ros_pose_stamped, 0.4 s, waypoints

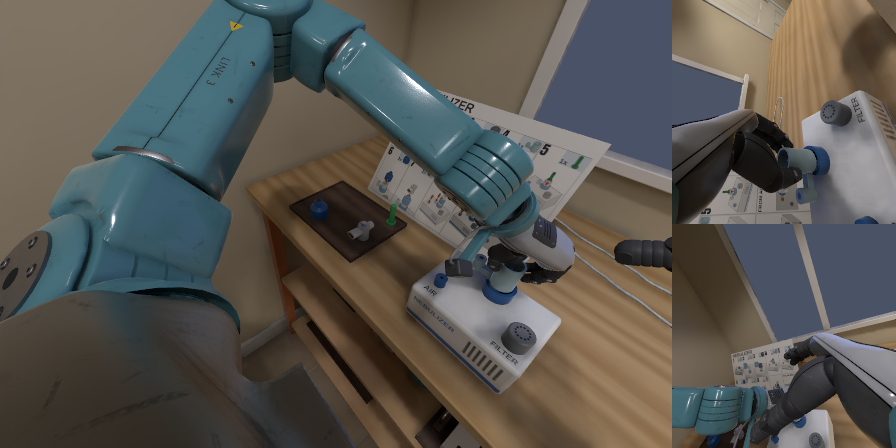R 399 46 362, 9 90 -42, 100 -8 4, 96, tips 15 -12 123, 21 106 124, 4 106 125. L 496 132 152, 33 23 -91, -59 81 -1, 27, tips 16 -26 124, 24 -68 125, 6 -69 125. Base. Head 53 42. Camera 116 67 494, 44 59 -67, 80 -60 0
right_pose: {position: {x: 0.3989, y: 0.0463, z: 0.3625}, orientation: {x: -0.612, y: -0.579, z: -0.405, w: 0.355}}
right_gripper: {position: 0.0960}
right_thumb: {thumb_x: 0.0150, thumb_y: -0.0120, thumb_z: 0.1231}
right_index: {index_x: 0.0212, index_y: 0.1056, index_z: 0.1243}
right_middle: {middle_x: 0.0040, middle_y: 0.1063, middle_z: 0.1253}
left_pose: {position: {x: 0.4961, y: 0.1319, z: 0.1520}, orientation: {x: -0.306, y: 0.929, z: 0.060, w: 0.198}}
left_gripper: {position: 0.0275}
left_thumb: {thumb_x: 0.0159, thumb_y: -0.0256, thumb_z: 0.1241}
left_index: {index_x: 0.0239, index_y: -0.0676, index_z: 0.1255}
left_middle: {middle_x: 0.0064, middle_y: -0.0686, middle_z: 0.1251}
base: {forward: 0.0000, left: 0.0000, turn_left: 0.000}
head: {pan: 0.930, tilt: 0.735}

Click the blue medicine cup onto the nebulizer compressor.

left_pose: {position: {x: 0.4964, y: 0.1317, z: 0.1328}, orientation: {x: -0.306, y: 0.929, z: 0.060, w: 0.198}}
left_gripper: {position: 0.0128}
left_thumb: {thumb_x: 0.0187, thumb_y: -0.0585, thumb_z: 0.1112}
left_index: {index_x: 0.0216, index_y: -0.0502, index_z: 0.1202}
left_middle: {middle_x: 0.0059, middle_y: -0.0522, middle_z: 0.1188}
